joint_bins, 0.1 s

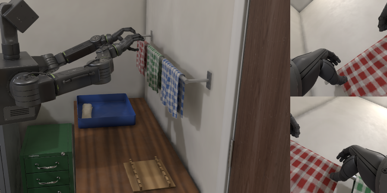R joints 94 -11 -91 60 -15 -71 104, 690 164 442, 94 9 -32, 33 -9 94, 44, tips 12 11 105, 18 68 106, 3 67 105, -11 68 102, -23 70 92. L joints 66 49 -40 68 136 -15 -67, 738 340 442, 87 -37 -34, -33 9 -94, 44, tips 12 -11 104, 18 -67 105, 3 -67 105, -11 -68 102, -23 -70 92. Torso joints 704. Base. Camera -103 -1432 781, 44 84 -33, 89 -46 2

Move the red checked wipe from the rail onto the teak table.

128 128 128 126 128 129 128 140 128 128 128 128 128 128 128 128 128 128 128 128 128 128 128 129 126 128 126 128 127 127 137 128 128 128 128 128 128 128 128 128 128 128 128 128 128 128 128 128 128 128
